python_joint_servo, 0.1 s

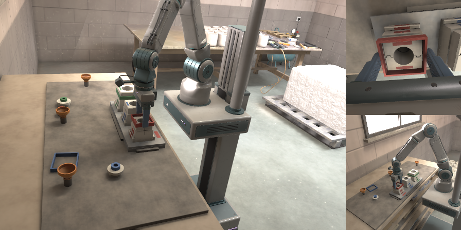R joints -18 19 19 120 -9 43 45, 398 238 111, 0 0 -100, -3 -100 0, 77. Torso joints 528. Base. Camera 698 1132 614, -38 -81 -45, -92 38 10
arm.servo_j([-0.319, 0.324, 0.338, 2.098, -0.153, 0.747, 0.786])
arm.gripper.move(0.077)
torso.move(0.528)
base.move(0.000, 0.000, 0.000)

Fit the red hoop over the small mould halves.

arm.servo_j([-0.327, 0.344, 0.331, 2.108, -0.164, 0.717, 0.797])
arm.gripper.move(0.073)
